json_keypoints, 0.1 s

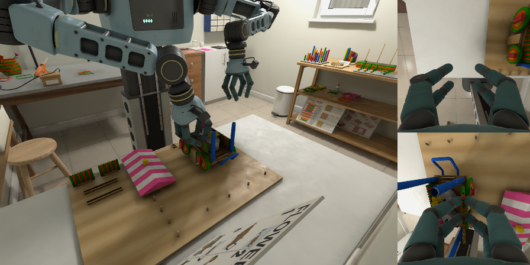R 437 -76 126, 0 31 -95, -1 -95 -31, 1, tips 19 -9 130, 19 8 131, -19 9 131, -19 -9 131. L 325 200 161, 17 -1 -99, -1 -100 0, 38, tips 19 27 131, 19 -27 131, -19 -27 131, -19 27 131. Base. Camera 829 -360 429, -69 51 -51, 59 80 0
{"right": {"points": [437.1, -113.2, 240.2, 437.0, -66.2, 129.3, 436.8, -86.6, 122.7], "thumb": [18.6, -9.3, 130.2], "index": [18.6, 8.3, 130.8], "middle": [-18.6, 8.6, 130.9], "ring": [-18.6, -9.0, 130.8]}, "left": {"points": [304.4, 200.5, 279.3, 324.4, 170.7, 161.2, 325.1, 228.6, 160.9], "thumb": [19.0, 27.1, 131.1], "index": [18.6, -27.0, 131.3], "middle": [-18.6, -27.2, 130.7], "ring": [-18.6, 26.9, 131.0]}, "base": [0.0, 0.0, 0.000]}

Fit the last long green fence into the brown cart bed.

{"right": {"points": [436.9, -106.5, 233.6, 436.8, -60.2, 122.4, 436.6, -79.3, 116.3], "thumb": [18.6, -2.1, 127.3], "index": [18.6, -3.4, 125.3], "middle": [-18.6, -3.2, 125.3], "ring": [-18.6, 3.5, 124.9]}, "left": {"points": [304.4, 200.6, 279.3, 324.4, 170.7, 161.2, 325.1, 228.6, 160.9], "thumb": [19.0, 26.3, 131.2], "index": [18.6, -26.9, 131.3], "middle": [-18.6, -26.4, 130.7], "ring": [-18.6, 26.9, 130.9]}, "base": [-0.1, 0.1, 0.000]}
